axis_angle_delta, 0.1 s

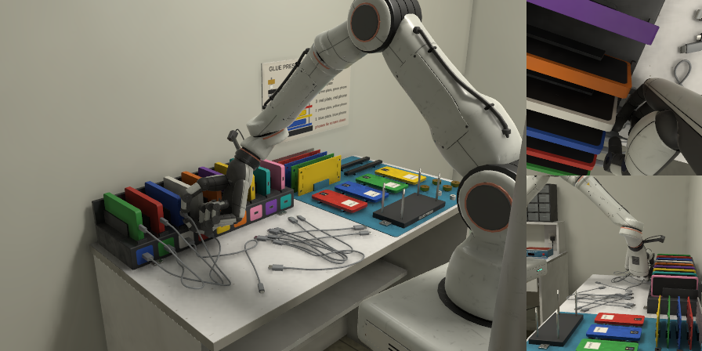R 681 271 92, 14 97 -21, -12 -19 -97, 1, tips 21 51 153, 26 82 157, 9 64 89, -14 61 80, -31 59 72. Base. Camera -317 684 572, 79 -51 -34, -55 -84 -2

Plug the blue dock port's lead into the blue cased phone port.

position: -0.2 -0.1 0.0; rotation: -0.99 -0.11 0.12 4.4; gripper: 0.9; thumb: 0.1 -0.9 0.0; index: -0.1 0.8 -0.1; middle: 0.0 -0.1 0.6; ring: 0.0 -0.3 0.4; little: 0.1 -0.2 0.4
base: 0.0 0.0 0.0
